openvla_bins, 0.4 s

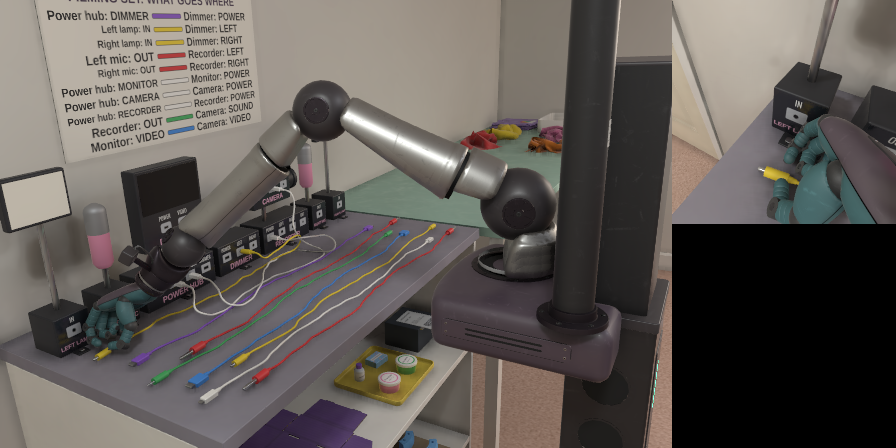R -416 229 1050, -16 97 -17, -91 -8 40, 9, tips 17 30 107, 18 64 108, 6 44 75, -10 40 66, -21 39 59. Base. Camera 519, -5 -95 -30

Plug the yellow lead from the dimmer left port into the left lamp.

128 134 130 128 128 128 0 128 133 128 129 121 128 128 128 128 128 128 128 128 128 128 128 128 128
